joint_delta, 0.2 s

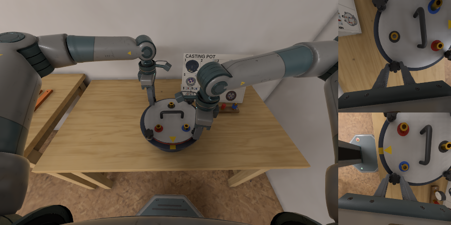R joints 100 32 -98 135 -86 83 21, 413 -107 159, 0 0 -100, 99 -16 0, 37. L joints 98 28 -98 100 -84 84 -20, 605 100 159, 0 0 -100, -100 2 0, 37. Torso joints 645. Base. Camera 133 1 606, 65 2 -76, 2 -100 0

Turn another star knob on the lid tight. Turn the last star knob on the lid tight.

R508498491499503493849490 L490503515498494511147463 B500500500
